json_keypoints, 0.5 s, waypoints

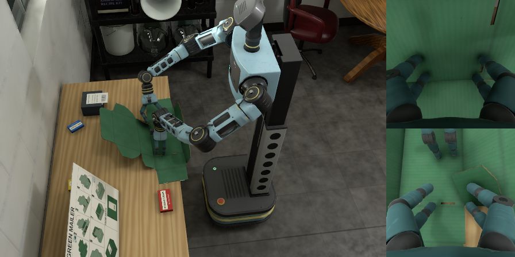R 503 -100 830, -8 58 -81, 100 9 -4, 52, tips 19 -35 131, 19 34 131, -19 35 131, -19 -35 131. L 481 58 797, 10 1 -100, -1 100 0, 91, tips 18 53 130, 19 -54 130, -19 -47 131, -19 47 131. Base. Camera 469 1278 2395, -8 -63 -77, -99 12 1
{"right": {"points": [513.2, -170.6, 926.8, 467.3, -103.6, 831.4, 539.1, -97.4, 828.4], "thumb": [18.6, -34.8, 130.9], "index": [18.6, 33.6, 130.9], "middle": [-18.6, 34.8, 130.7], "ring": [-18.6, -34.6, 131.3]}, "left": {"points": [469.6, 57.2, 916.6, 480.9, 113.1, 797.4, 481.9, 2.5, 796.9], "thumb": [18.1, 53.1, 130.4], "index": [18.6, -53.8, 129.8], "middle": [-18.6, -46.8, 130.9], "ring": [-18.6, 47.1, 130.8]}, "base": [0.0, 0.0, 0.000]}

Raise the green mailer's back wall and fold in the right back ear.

{"right": {"points": [500.9, -219.4, 982.1, 475.1, -153.7, 883.6, 508.5, -153.6, 880.7], "thumb": [18.6, -16.1, 126.9], "index": [18.6, 7.2, 123.8], "middle": [-18.6, 8.4, 124.2], "ring": [-18.6, -7.7, 124.2]}, "left": {"points": [467.9, 58.2, 909.7, 480.0, 106.1, 790.4, 480.8, 10.6, 790.4], "thumb": [18.1, 48.7, 131.3], "index": [18.6, -47.2, 131.0], "middle": [-18.6, -46.9, 130.8], "ring": [-18.6, 48.1, 130.8]}, "base": [0.0, -0.1, 0.000]}
